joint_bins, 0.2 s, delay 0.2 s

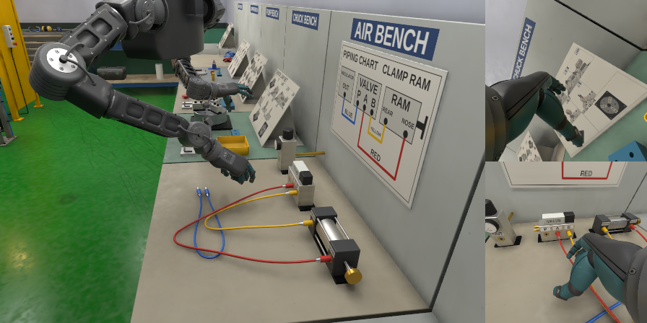R joints -4 73 -44 119 25 -20 75, 364 -240 936, -7 49 -87, 100 1 -7, 47, tips 15 5 123, 15 89 124, 6 43 74, -10 41 66. L joints -53 24 -41 132 84 92 -102, 171 260 1023, 25 65 -71, -75 -34 -57, 96, tips 15 12 123, 21 -106 124, 4 -106 125, -13 -107 122. Torso joints 536. Base. Camera 710 -1111 1445, -32 84 -44, 93 36 1

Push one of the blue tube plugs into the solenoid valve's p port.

150 132 102 125 161 138 91 123 128 128 128 128 128 128 128 128 128 128 128 128 128 128 128 128 128 128 128 255 128 128 128 128 128 128 128 128 128 128 128 128 128 128 128 128
